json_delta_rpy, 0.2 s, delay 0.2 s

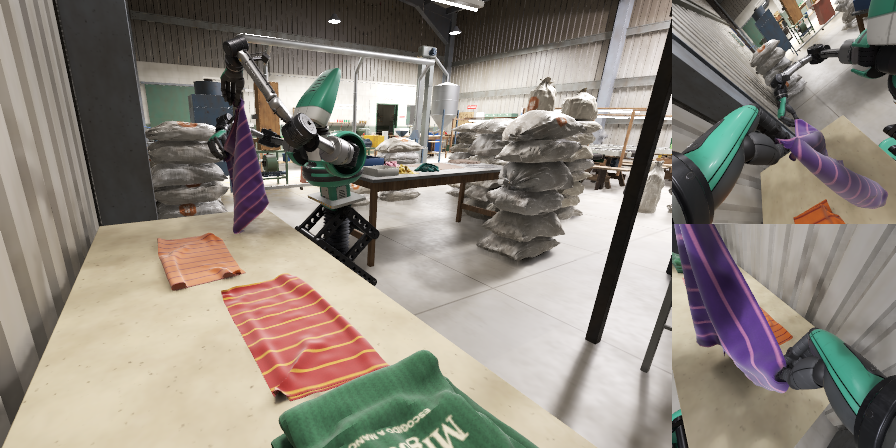R 470 -174 1122, -18 42 -89, 82 56 10, 0, tips 12 45 123, 21 48 125, 2 47 125, -12 47 122, -28 49 109. L 452 80 1339, -2 -23 -97, 9 97 -24, 0, tips 10 -47 122, 21 -50 125, 4 -54 127, -12 -47 122, -27 -49 110. Base. Camera 773 1426 1268, -47 -83 -29, -87 49 1

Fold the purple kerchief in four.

{"right": {"position": {"x": -6.5, "y": -2.1, "z": 18.7}, "rotation": {"roll": -1.6, "pitch": -2.0, "yaw": -4.9}}, "left": {"position": {"x": -3.6, "y": 12.7, "z": -6.8}, "rotation": {"roll": 0.7, "pitch": -0.2, "yaw": -0.4}}}
